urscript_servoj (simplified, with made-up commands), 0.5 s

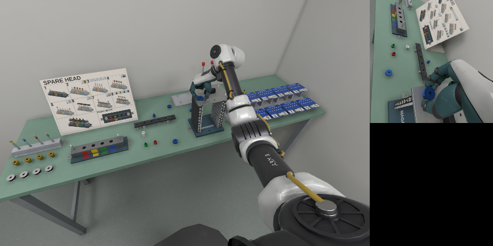R joints 50 31 69 52 -96 -46, 586 -398 245, 0 0 -100, 73 69 0, 24, tips 15 25 124, 24 64 125, 7 65 126, -10 40 66, -21 39 59. Torso joints 413. Base. Head -28 45. Camera 68 -43 713, 62 -33 -71, -47 -88 0
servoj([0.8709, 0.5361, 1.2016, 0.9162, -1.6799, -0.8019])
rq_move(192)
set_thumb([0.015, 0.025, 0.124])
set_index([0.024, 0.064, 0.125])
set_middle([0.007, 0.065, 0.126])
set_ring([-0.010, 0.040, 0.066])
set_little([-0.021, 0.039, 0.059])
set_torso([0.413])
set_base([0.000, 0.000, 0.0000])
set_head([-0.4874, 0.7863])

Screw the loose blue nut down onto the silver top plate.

servoj([0.6682, 0.3930, 1.5417, 0.2493, -1.5668, 0.1760])
rq_move(239)
set_thumb([0.016, 0.039, 0.121])
set_index([0.023, 0.057, 0.123])
set_middle([0.006, 0.053, 0.122])
set_ring([-0.010, 0.040, 0.061])
set_little([-0.020, 0.040, 0.054])
set_base([0.000, 0.000, -0.0003])
